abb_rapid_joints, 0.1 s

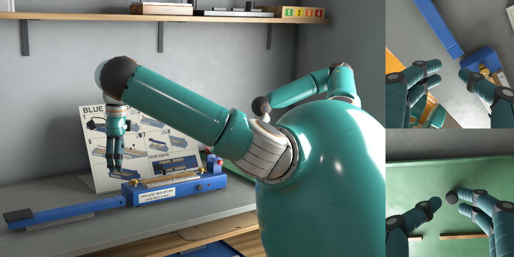R joints 114 95 -106 129 93 -69 73, 378 -316 37, 0 -2 -100, 95 -31 1, 21, tips 0 -19 145, 12 19 146, -12 18 146. L joints 133 65 -110 91 -62 77 -11, 534 216 151, 0 0 -100, 58 -81 0, 23, tips 0 21 145, 12 -19 147, -12 -19 147. Torso joints 433. Base. Camera -426 1056 578, 61 -75 -24, -77 -63 2
T_ROB_R: MoveAbsJ [114.5,95.0,-105.6,129.0,93.3,-68.8,73.0], vmax, fine, tool0;
T_ROB_R: g_MoveTo 20.9;
T_ROB_R: Set_thumb [0.0,-19.4,144.6];
T_ROB_R: Set_index [11.5,18.8,145.9];
T_ROB_R: Set_middle [-11.5,18.5,145.8];
T_ROB_L: MoveAbsJ [132.9,65.5,-110.4,91.0,-62.1,76.6,-10.9], vmax, fine, tool0;
T_ROB_L: g_MoveTo 22.5;
T_ROB_L: Set_thumb [0.0,20.7,145.4];
T_ROB_L: Set_index [11.5,-18.9,146.6];
T_ROB_L: Set_middle [-11.5,-19.1,146.6];
Set_torso [433.4];
Set_base [0.0,0.0,0.0];

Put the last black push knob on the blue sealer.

T_ROB_R: MoveAbsJ [113.0,94.3,-106.1,128.8,91.8,-67.3,73.6], vmax, fine, tool0;
T_ROB_R: g_MoveTo 14.8;
T_ROB_R: Set_thumb [0.0,-17.5,144.3];
T_ROB_R: Set_index [11.5,17.0,145.7];
T_ROB_R: Set_middle [-11.5,16.5,145.5];
T_ROB_L: g_MoveTo 22.8;
T_ROB_L: Set_thumb [0.0,20.2,145.8];
T_ROB_L: Set_index [11.5,-19.2,146.7];
T_ROB_L: Set_middle [-11.5,-19.2,146.5];
